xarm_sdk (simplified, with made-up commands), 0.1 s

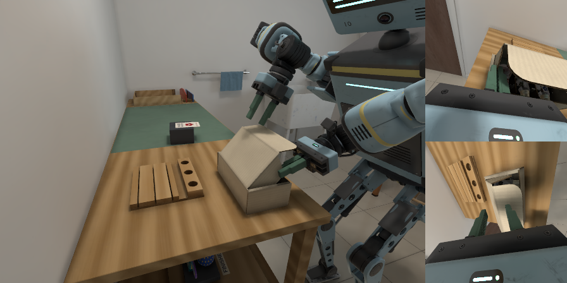R 532 -52 202, 47 0 -88, -88 -1 -47, 40. L 534 102 106, 94 1 -35, 2 -100 3, 2. Base. Camera 835 487 375, -27 -89 -38, -96 29 0
right.set_servo_cartesian([531.6, -51.7, 202.4, -151.8, -0.2, -89.3])
right.set_gripper_position(309)
left.set_servo_cartesian([534.1, 102.2, 105.8, 175.1, -69.3, 5.6])
left.set_gripper_position(15)
base.move(0.0, 0.0, 0.0)

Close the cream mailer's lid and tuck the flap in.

right.set_servo_cartesian([531.7, -51.2, 197.4, -151.8, -0.2, -89.3])
left.set_servo_cartesian([534.2, 102.3, 103.9, 174.9, -68.6, 5.9])
left.set_gripper_position(22)
base.move(-0.1, 0.0, 0.0)
